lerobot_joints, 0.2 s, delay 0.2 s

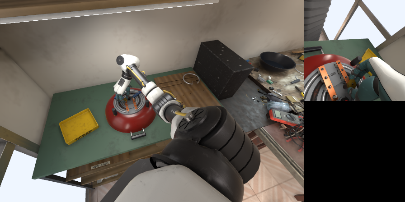R joints 32 29 76 65 -109 -83, 476 -343 143, 0 0 -100, 2 100 0, 16, tips 14 31 124, 24 61 125, 5 61 125, -10 42 56, -22 42 51. Torso joints 455. Base. Head -51 51. Camera 41 -65 732, 40 -49 -78, -78 -63 0
{"j1.pos": 32.5, "j2.pos": 29.4, "j3.pos": 75.8, "j4.pos": 65.3, "j5.pos": -109.5, "j6.pos": -82.8, "grip.pos": 16, "thumb_x.pos": 13.7, "thumb_y.pos": 30.6, "thumb_z.pos": 124.2, "index_x.pos": 23.6, "index_y.pos": 61.4, "index_z.pos": 125.4, "middle_x.pos": 5.0, "middle_y.pos": 61.3, "middle_z.pos": 125.1, "ring_x.pos": -10.0, "ring_y.pos": 42.4, "ring_z.pos": 56.0, "little_x.pos": -21.8, "little_y.pos": 41.7, "little_z.pos": 50.6, "t1.pos": 455.0, "forward.pos": 0.0, "left.pos": 0.0, "turn_left.pos": 0.0, "pan.pos": -51.0, "tilt.pos": 50.9}

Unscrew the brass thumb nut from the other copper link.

{"j1.pos": 15.6, "j2.pos": 36.4, "j3.pos": 97.4, "j4.pos": 62.5, "j5.pos": -83.4, "j6.pos": -40.4, "grip.pos": 30, "thumb_x.pos": 14.8, "thumb_y.pos": 24.3, "thumb_z.pos": 123.8, "index_x.pos": 23.3, "index_y.pos": 68.7, "index_z.pos": 124.8, "middle_x.pos": 5.5, "middle_y.pos": 68.4, "middle_z.pos": 124.8, "ring_x.pos": -10.0, "ring_y.pos": 40.4, "ring_z.pos": 58.5, "little_x.pos": -21.3, "little_y.pos": 40.2, "little_z.pos": 53.6, "t1.pos": 455.0, "forward.pos": 0.0, "left.pos": 0.0, "turn_left.pos": 0.0, "pan.pos": -51.0, "tilt.pos": 50.9}
